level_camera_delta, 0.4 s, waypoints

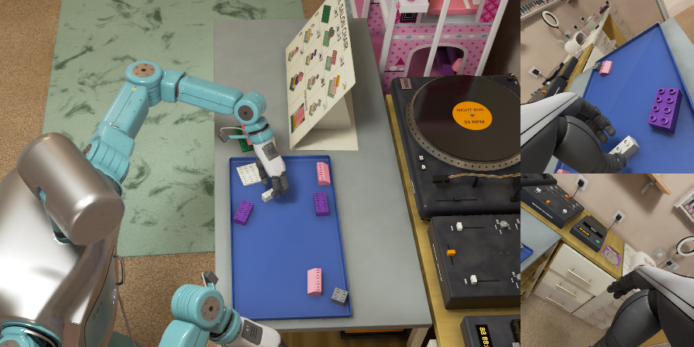R 20 1250 560, 0 100 0, 98 0 -18, 96, tips 15 -12 123, 21 106 124, 4 106 125. L 52 1453 1125, 2 100 -2, -61 3 80, 28, tips 15 -26 124, 21 -68 125, 4 -68 125. Base. Camera 1500, 1 78 63, 100 -2 0

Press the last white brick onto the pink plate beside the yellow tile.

R500500500 L500505500500500500501t500500500i499500500m500500500 B500500500
